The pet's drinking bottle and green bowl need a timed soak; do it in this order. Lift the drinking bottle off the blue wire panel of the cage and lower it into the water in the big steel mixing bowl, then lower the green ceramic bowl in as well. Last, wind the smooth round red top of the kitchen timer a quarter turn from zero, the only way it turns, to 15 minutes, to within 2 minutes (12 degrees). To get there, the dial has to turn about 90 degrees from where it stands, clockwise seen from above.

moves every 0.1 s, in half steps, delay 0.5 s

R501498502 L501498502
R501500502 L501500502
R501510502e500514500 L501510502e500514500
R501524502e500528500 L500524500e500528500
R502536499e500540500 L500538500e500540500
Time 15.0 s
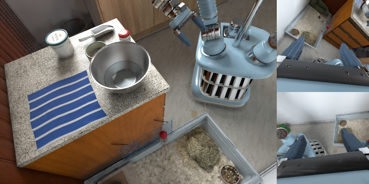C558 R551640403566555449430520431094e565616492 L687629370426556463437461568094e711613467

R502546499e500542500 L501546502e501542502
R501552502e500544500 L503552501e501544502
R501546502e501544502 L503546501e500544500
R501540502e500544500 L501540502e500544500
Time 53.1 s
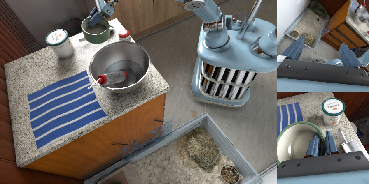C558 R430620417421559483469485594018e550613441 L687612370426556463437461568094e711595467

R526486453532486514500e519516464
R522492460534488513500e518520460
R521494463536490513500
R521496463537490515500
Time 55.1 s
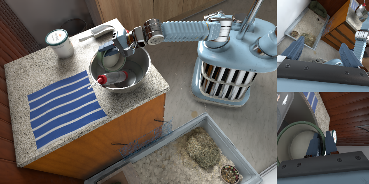C558 R446628378406534498466406510018e573632406 L687612370426556463437461568094e711595468

hold
R501496504499500498500
R499500504496500495500
R499504504494500494500
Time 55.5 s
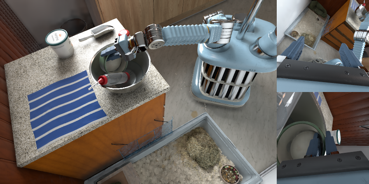C558 R447634377406535498465407512018e575634405 L687612370426556463437461568094e711595467

R501506502494500494500
R503506501494500496500
R503504501494500496500
R504504501494500494500
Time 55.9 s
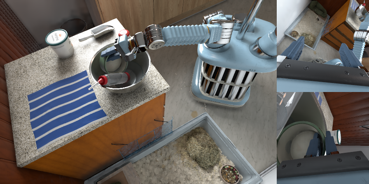C558 R447634377407536497464408513018e574633405 L687612370426556463437461568094e711595467

R504504501494500494500
R503506501494500494500
R503506501494500494500
R503506501494500494500
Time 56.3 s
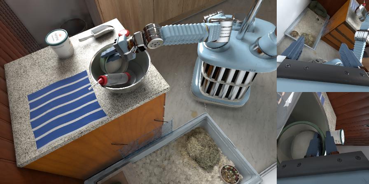C558 R447636378408540496460410517018e574632406 L687612370426556463437461568094e711595467

R504506501494500494500
R503494501500500500500
R502494499499500498500
hold
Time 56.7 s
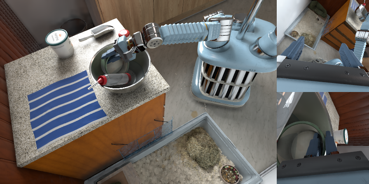C558 R447638378410543494457412520018e573632406 L687612370426556463437461568094e711595467

hold
hold
hold
R503494503500500500510
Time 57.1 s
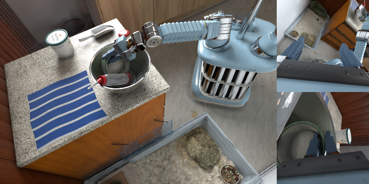C558 R447639378411545493455414523018e573631407 L687612370426556463437461568094e711595467

R503496501499500498508
R503498501499500498512
hold
hold
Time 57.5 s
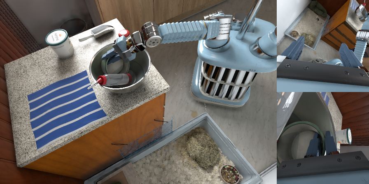C558 R447639377411545493454414523018e573631407 L687612370426556463437461568094e711595467

hold
hold
hold
hold
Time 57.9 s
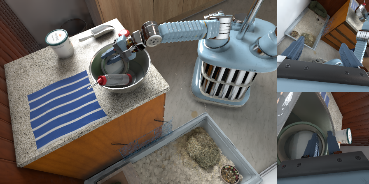C558 R447638377411546492454415523028e572630408 L687612370426556463437461568094e711595467

hold
hold
R499498503
hold
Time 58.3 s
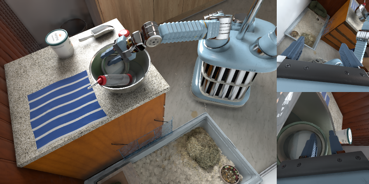C558 R447639377412546493454415523034e572630407 L687612370426556463437461568094e711595467

hold
hold
R520480491
R537462485498500501509
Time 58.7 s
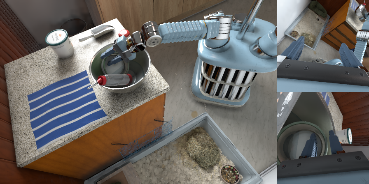C558 R447639377412546493454415523034e572631407 L687612370426556463437461568094e711595467

R548434487494504500500
R547414500487506498518
R539398516482508496500
R531402534479508495509
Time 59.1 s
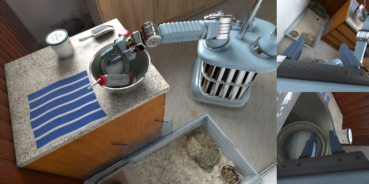C558 R447639377412546493454415523034e572631408 L687612370426556463437461568094e711595467

R521424560479504488500
R517452585479498482506
R511484602479492478500
R507504606481488477506
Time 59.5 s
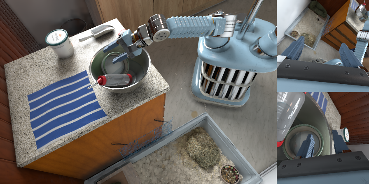C558 R455628375411546492454416528056e577627408 L687612370426556463437461568094e711595467

R506512606482486474500
R506512606484486474506
R506512608484486474500
R506514608484486474505
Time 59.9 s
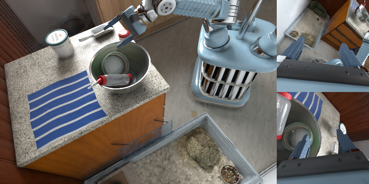C558 R460613386415551488449425541071e578617417 L687612370426556463437461568094e711595467

R506512608484488474500
R507514606484488474505
R508520595482486472500
R506532578479486471500
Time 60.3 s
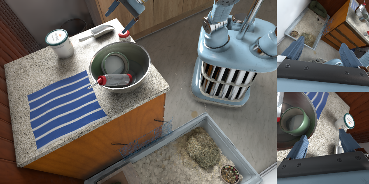C558 R461614407426562473433440544083e579604434 L687612370426556463437461568094e711595467

R504546554479488469500
R504558528477490470500e459504576
R503562509478492474500e464508572
R504560499481492477500
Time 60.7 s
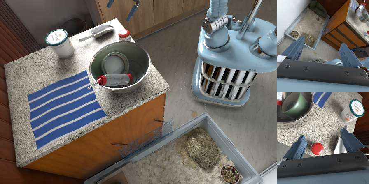C558 R463618428442570459420458543093e574597453 L687612370426556463437461568094e711595467

R503546497485494482500
R503530497489496487500
R504514499
hold
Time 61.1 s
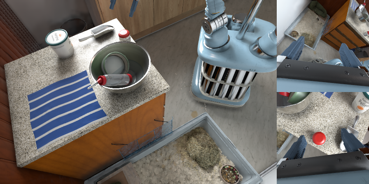C558 R464629440463573442409485540093e564597473 L687612370426556463437461568094e711595467

hold
hold
R497512491500500500497
R492530477500500500492
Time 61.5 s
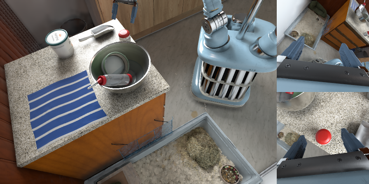C558 R464638439473571435407499537093e559599482 L687612370426556463437461568094e711595467

R491544469
R491548467500500500496
R493546475
R496542482500500500497
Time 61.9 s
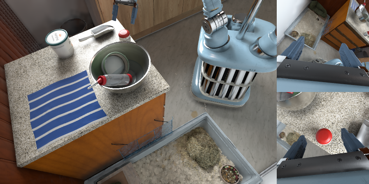C558 R464639439474571434407500537093e559599484 L687612370426556463437461568094e711595467

R497536491e491506503
R498530494e494502496
R499516498
R502504499
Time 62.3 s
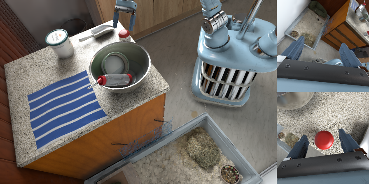C558 R462647434474571434407500537081e555602489 L687612370426556463437461568094e711595467

hold
R502496499500500500460
R503496501500500500460
R501496502500500500460
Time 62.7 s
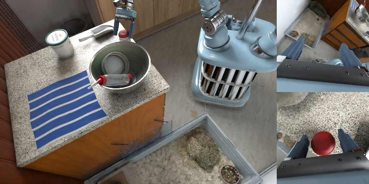C558 R461655431474571434407501537078e552604491 L687612370426556463437461568094e711595467

R501496502500500500490
R501496502498500501490
R503496501498500501490
hold
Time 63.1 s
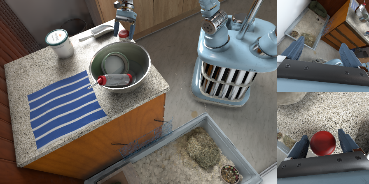C558 R461657431474571434407501537073e552604491 L687612370426556463437461568094e711595467

R502496499
R502496499500502500500
hold
hold
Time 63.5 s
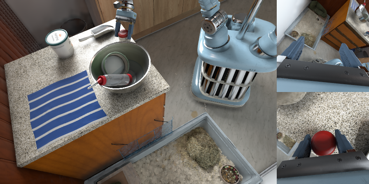C558 R461657431474571434407501537062e552604492 L687612370426556463437461568094e711595467

hold
hold
hold
hold
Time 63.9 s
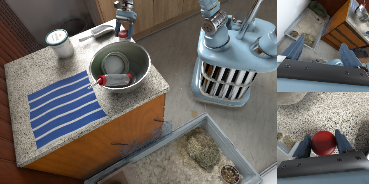C558 R461657431474571434407501537062e553604491 L687612370426556463437461568094e711595467

hold
R502498499
R502504499
R502510499
R503516501
R503520501
R503524501
R500526500502502499500
R500526500502510499500
R498526501502520499500
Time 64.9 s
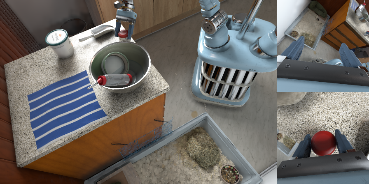C558 R461657431474570434407501537062e552604491 L687612370426556463437461568094e711595467

R497526503501532497500
R495528504501538497500
R495528504501540497500
R495528504501540497500
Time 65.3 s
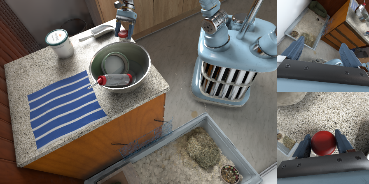C558 R461657431473570434408500539062e553603491 L687612370426555463437461568094e711595467

R496528506499540498500
R496528506499542498500
R496528506501542497500
R496528506501542497500
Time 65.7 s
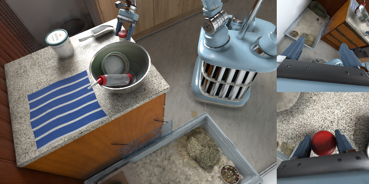C558 R460657431459570442418500557062e561598479 L688612370426555463437461568094e711595467

R496528506501540497500
R496528508501540497500
R496528508501540497500
R496528508499542498500
